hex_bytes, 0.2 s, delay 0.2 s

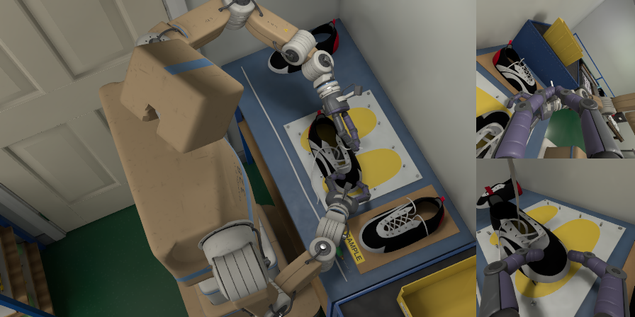R 136 1604 651, 33 46 83, 90 11 -42, 34, tips 0 -26 130, 0 25 131. L 133 1405 664, 36 30 -88, -45 -77 -45, 0, tips 0 5 147, 0 -6 148. Base. Camera 1660, -11 90 41, 99 12 0

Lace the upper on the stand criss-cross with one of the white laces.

7766CF6BE7B94E871BC5A8007E67FA8008087F37BD78760A84B7C8769FFF800800800800800800800800800
